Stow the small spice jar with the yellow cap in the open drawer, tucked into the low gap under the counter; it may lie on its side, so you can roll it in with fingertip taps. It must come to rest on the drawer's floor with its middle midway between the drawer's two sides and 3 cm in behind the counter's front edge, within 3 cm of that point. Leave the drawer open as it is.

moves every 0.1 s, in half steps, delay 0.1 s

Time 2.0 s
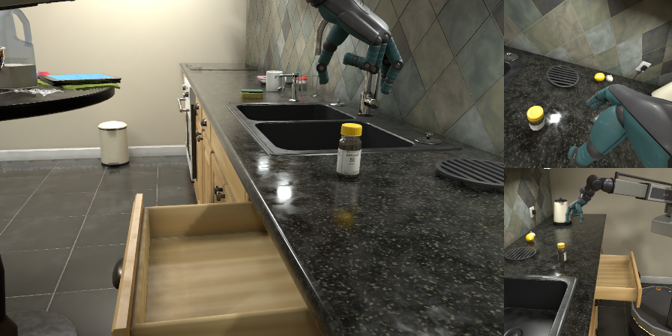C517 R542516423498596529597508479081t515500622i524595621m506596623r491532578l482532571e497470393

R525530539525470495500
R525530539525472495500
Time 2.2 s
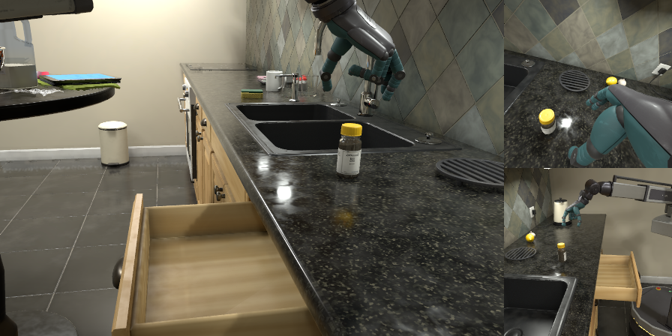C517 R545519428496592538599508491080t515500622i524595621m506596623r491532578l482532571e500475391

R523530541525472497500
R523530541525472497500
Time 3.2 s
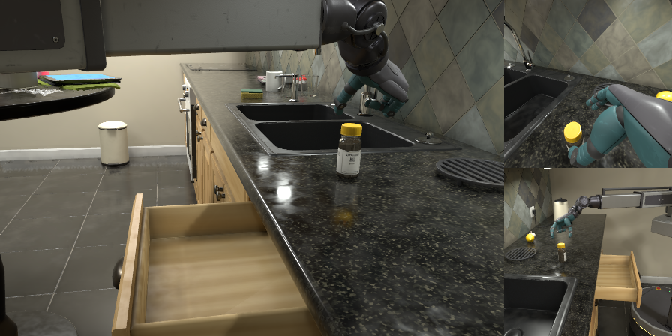C517 R552530444483579559596500526080t515500622i524595621m506596623r491532578l482532571e514492388

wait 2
R501498494
R501496494
hold
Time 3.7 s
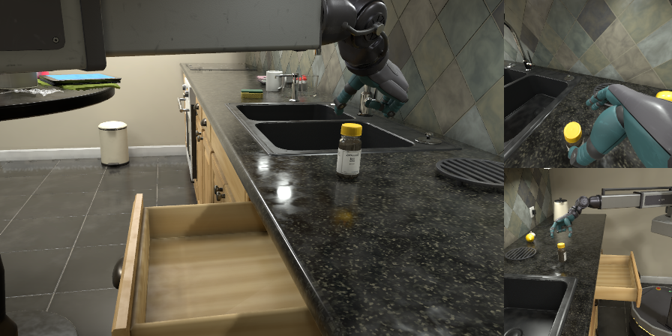C517 R552530444484579559596500526080t515500622i524595621m506596623r491532578l482532571e514492388

hold
R500500498i500497501
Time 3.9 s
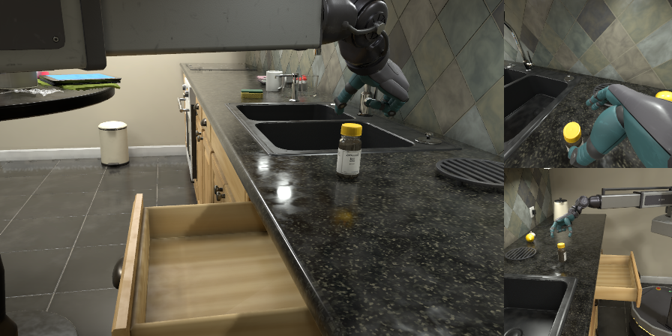C517 R553530444483579559596500526080t515500622i524595621m506596623r491532578l482532571e514492388

R499510504t500503500i500487502m500496500
R496522509t500505500i500487501m500495500
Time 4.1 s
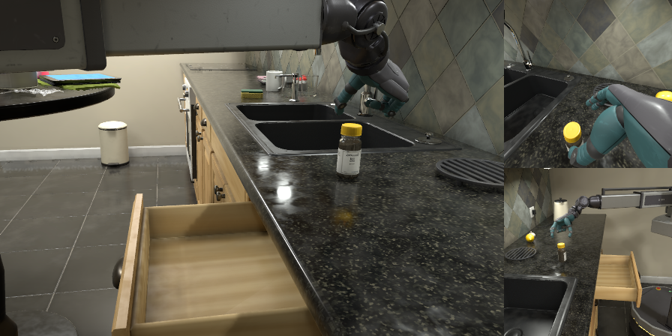C517 R552530444484579559596500526079t515500622i524593622m506596623r491532578l482532571e514492388

R495540515500498498500i500492501m500495500
R494554521t500504500i500496500m500495500
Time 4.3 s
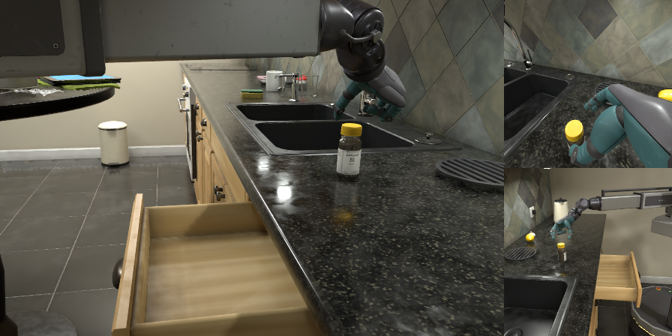C517 R552533446484579559596500527069t515503622i524582623m506592623r491532578l482532571e514494389

R494556521t500503500i500496500m500495500
R493548517t500503500i500499500m500495500
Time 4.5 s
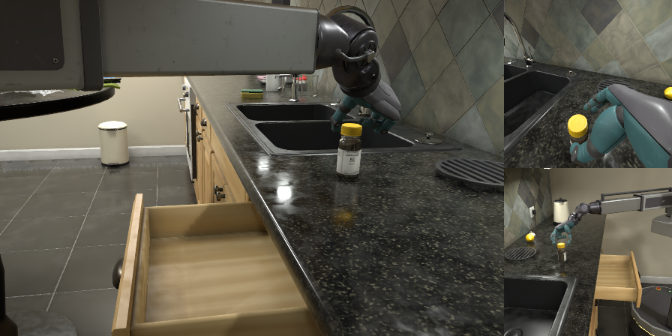C517 R551540448484579559596500527064t515505622i524581623m506589623r491532578l482532571e514500391

R494538511t500504500i500497500m500495500
R499528508t500505500i500496500m500495500
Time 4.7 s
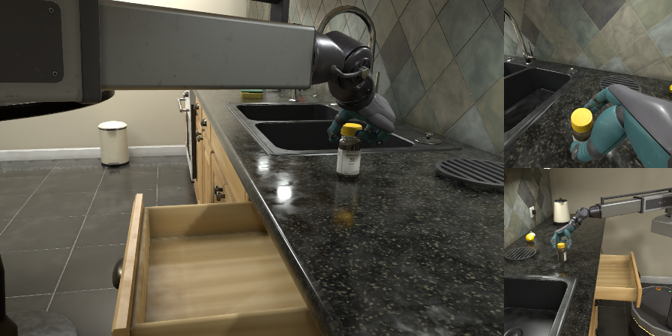C517 R550545450484579559596500527060t515507622i524580623m506586623r491532578l482532571e513505393

R499518504t500505500i500498500m500495500
R500510502t500505500i500497500m500495500
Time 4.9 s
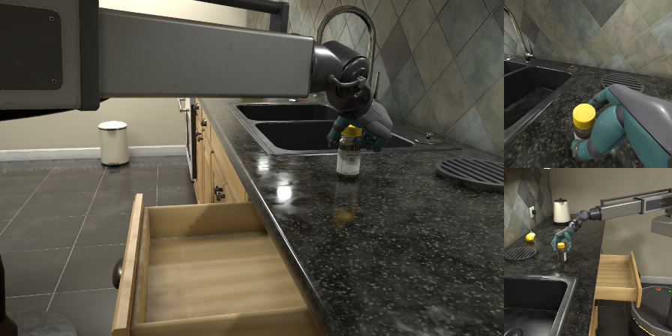C517 R550548451484579559596500527054t515510622i524577623m506583623r491532578l482532571e513508395

Rt500504500i500494500m500495500
Rt500504500i500493500m500495500
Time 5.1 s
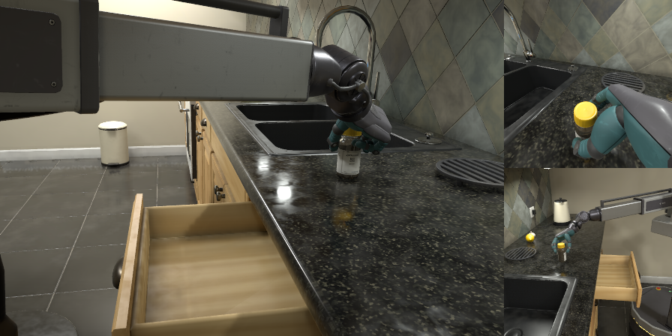C517 R550549452484579559596500527049t515513622i524575623m506579623r491532578l482532571e513509395

Rt500504500i500493500m500495500
Rt500504500i500493500m500495500
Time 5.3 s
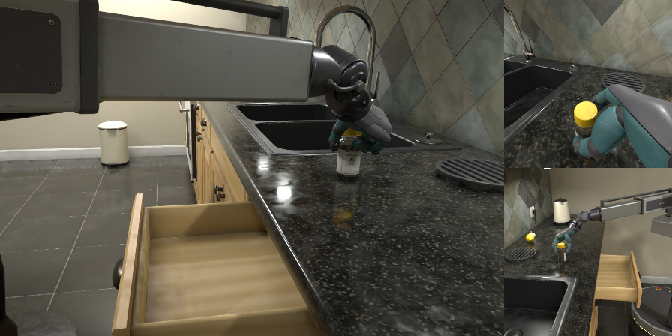C517 R550549452484579559596500527043t515516622i524571623m506576623r491532578l482532571e513509395

Rt500504500i500497500m500495500
Rt500499500m500495500
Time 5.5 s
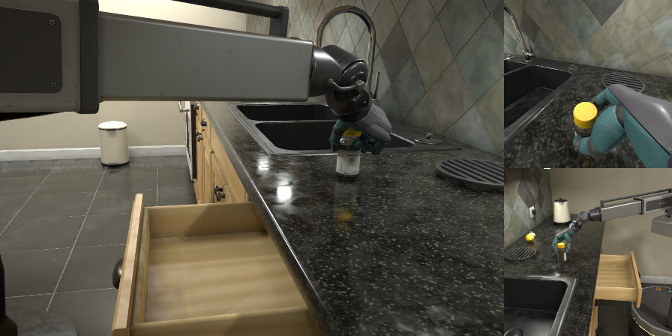C517 R550549452484579559596500527040t515516622i524569624m506572623r491532578l482532571e513509395

Rm500495500
Rt500503499i499496499m500499499
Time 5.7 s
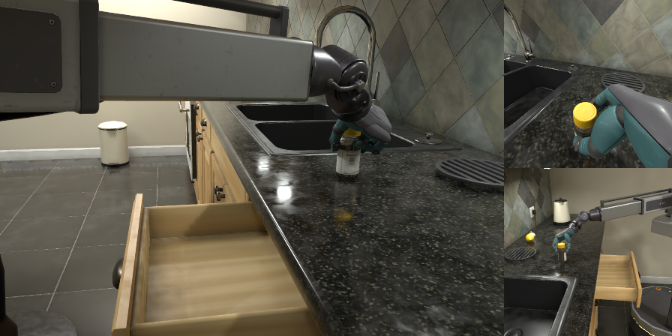C517 R550549452484579559596500527040t515515622i524569624m506571623r491532578l482532571e513509395

Rt501513498i499491499m500498499r500499498l501500499
Rt501522496i499488498m500494498r500499496l501499497
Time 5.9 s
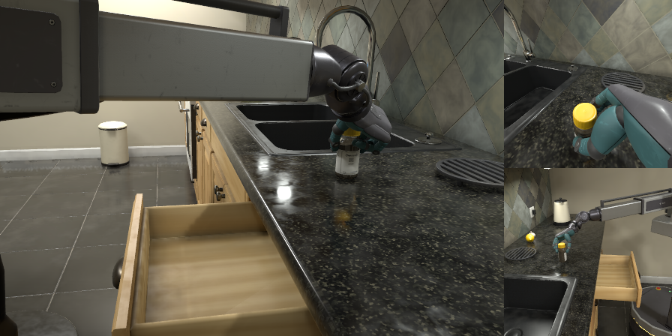C517 R550549452484579559596500527038t515516622i524567623m506570623r491532578l482532570e513509395

Rt502526494i498486497m500490497r500499496l502499496
Ri498485497r500499496l502499496
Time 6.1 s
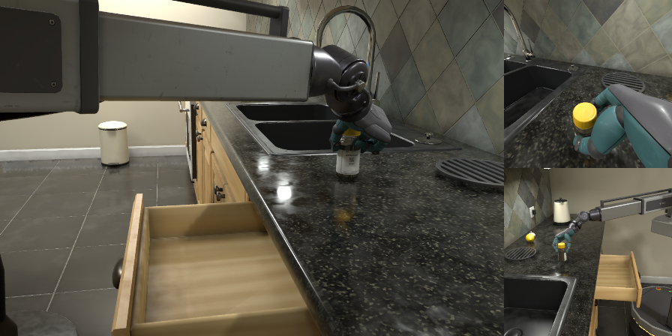C517 R550549452484579559596500527036t515517622i524566623m506569622r492531575l482531568e513509395

Ri498486497r500499496l502500496
Rt502524494m500492497r500499496l501499496
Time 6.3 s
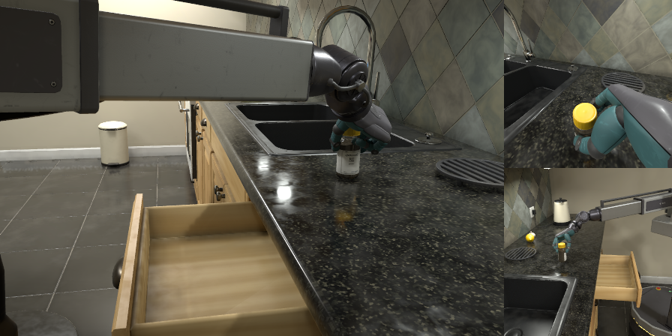C517 R550549452484579559596500527036t515516622i524566623m506568622r492530574l483531566e513509395

R500498498r500499496l501499496
R498490498i498488497r500499496l501500496
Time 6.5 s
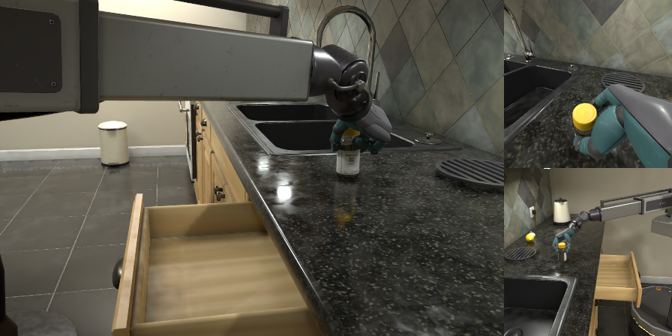C517 R550549452484579559596500527036t515516622i524565623m506568622r492530572l483530563e513509395

R495482495498498498500r500499496l501500497
R484468489498490491500t504525493r500499496
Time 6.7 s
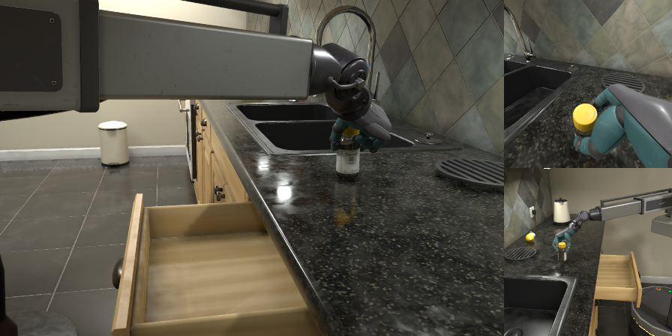C517 R550547452484579559596499528036t514516622i524565623m506568622r492529569l484530560e512507395

R469460482494482487500r500499496l500500498
R457464478493476482500
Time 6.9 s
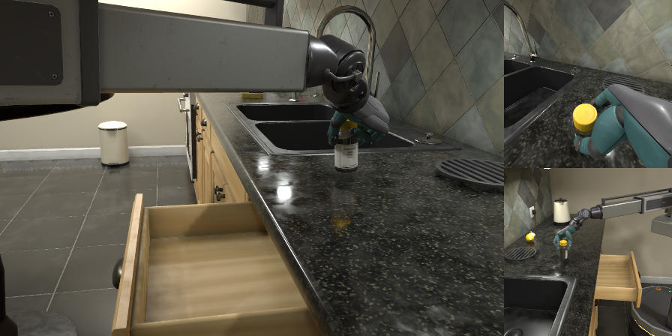C517 R547544450484581557595496532036t514516622i524565623m506568622r492529568l484530559e511506394

R452472477494474480500
R450480474494472480500r500500497l500501499
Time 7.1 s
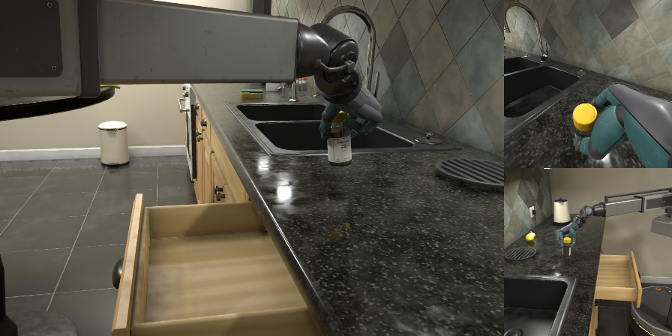C517 R542541448485583553591490541036t514516622i524565623m506568622r492528566l483530558e508503392

R448486474494472480500
R448490474494472480500
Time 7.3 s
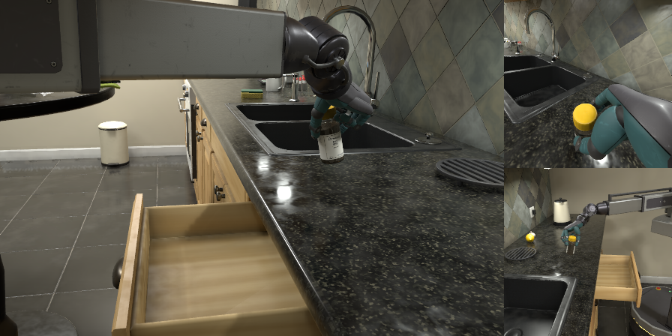C517 R535539445487587548583483553036t515516622i524565623m506568622r492528565l483531557e501501387

R446492474492472480500
R444492471492472478500
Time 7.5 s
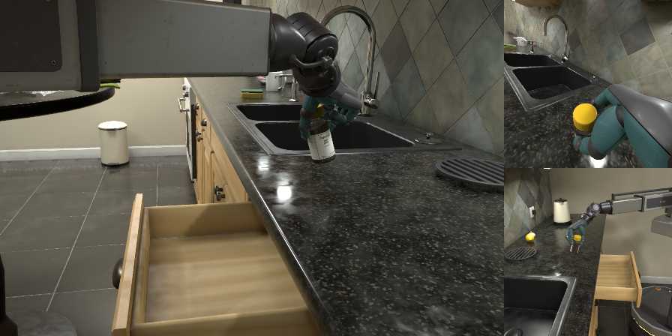C517 R531539443488588545578480560036t515516622i524565623m506568622r492528564l483531556e499500385

R444492471494472478500
R442492473494472480500
